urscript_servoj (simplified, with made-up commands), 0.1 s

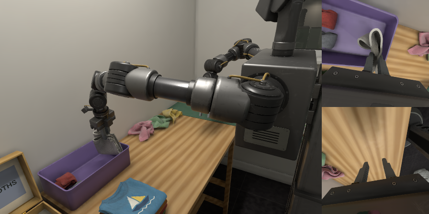R joints 103 57 -119 125 -53 4 66, 414 -277 152, 0 34 -94, -100 1 1, 39. L joints 99 15 -120 53 -60 25 -44, 705 215 177, 13 -16 -98, 1 -99 16, 13. Torso joints 756. Base. Camera -9 794 662, 52 -77 -37, -83 -55 -4
right: servoj([1.7950, 0.9900, -2.0722, 2.1862, -0.9304, 0.0672, 1.1601])
right: rq_move(164)
left: servoj([1.7229, 0.2662, -2.0884, 0.9319, -1.0425, 0.4305, -0.7700])
left: rq_move(224)
set_torso([0.756])
set_base([0.000, 0.000, 0.0000])

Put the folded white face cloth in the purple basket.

left: servoj([1.6641, 0.2762, -2.0835, 0.9197, -0.9944, 0.4045, -0.7774])
left: rq_move(233)
set_base([0.000, 0.000, -0.0001])
